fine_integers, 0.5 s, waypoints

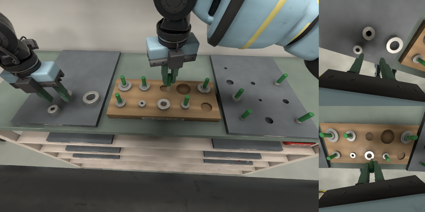R 474 -12 152, 2 1 -100, 25 -97 0, 14. L 433 336 95, 0 0 -100, 11 -99 0, 46. Base. Head 3 56. Camera 186 3 438, 56 2 -83, 4 -100 0
47363,-1187,15247,-31126,-4013,-297,1358,43255,33567,9532,-31368,-1728,-7,4603,0,0,0,447,9779

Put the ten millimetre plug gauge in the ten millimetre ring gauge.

46365,7601,12405,-30932,-5167,-383,0,42563,38559,7947,-31295,-2460,-30,4603,-8,23,0,446,9778
